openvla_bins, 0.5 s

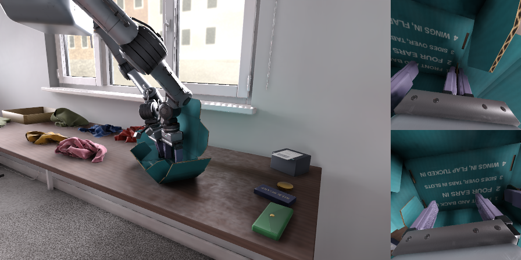R -90 121 957, 4 96 27, -53 -21 82, 90. L -153 106 1074, 22 90 38, -53 -21 82, 7. Base. Camera 387, 4 -97 -23

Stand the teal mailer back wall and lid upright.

127 95 99 125 68 116 223 128 128 128 127 128 128 21 128 128 128
